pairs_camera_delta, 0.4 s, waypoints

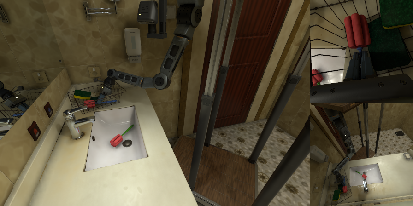R -402 -8 1047, -48 87 5, -45 -30 84, 7. Camera 1336, -2 -85 -52

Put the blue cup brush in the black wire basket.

position x=+0 y=+0 z=+0 grip=+23
